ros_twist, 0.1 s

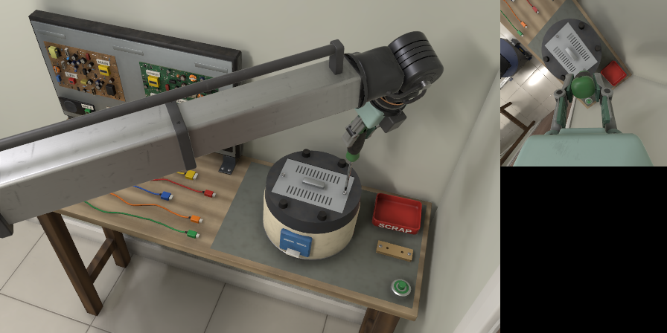R 710 -645 322, 21 27 -94, 79 -61 0, 32. Base. Camera -15 -709 986, 63 25 -73, 37 -93 0

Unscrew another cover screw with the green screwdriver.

twist: {linear: {x: 0.000, y: 0.013, z: 0.001}, angular: {x: 0.06, y: -0.01, z: -2.14}}
gripper: {position: 0.000}
cmd_vel: {linear: {x: 0.000, y: 0.000}, angular: {z: 0.00}}
